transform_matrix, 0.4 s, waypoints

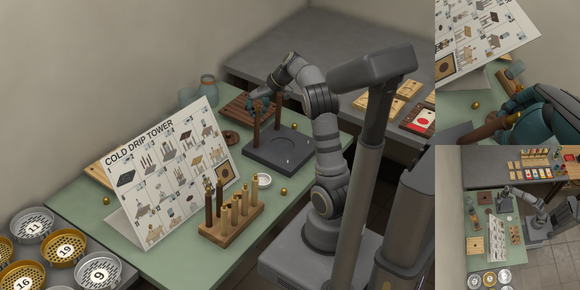R 458 -211 171, 0 0 -100, 87 50 0, 11, tips 10 27 103, 21 50 104, 6 51 104. Base. Camera -352 1017 1237, 48 -61 -63, -79 -62 -1
matrix: -0.497 0.868 -0.004 0.458 0.868 0.497 0.002 -0.211 0.003 -0.002 -1.000 0.171; gripper: 0.011; thumb: 0.010 0.027 0.103; index: 0.021 0.050 0.104; middle: 0.006 0.051 0.104
base: 0.000 0.000 0.000

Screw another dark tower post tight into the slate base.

matrix: 0.344 0.939 -0.009 0.456 0.939 -0.344 0.005 -0.210 0.001 -0.010 -1.000 0.171; gripper: 0.000; thumb: 0.018 0.050 0.094; index: 0.018 0.039 0.100; middle: 0.005 0.040 0.100
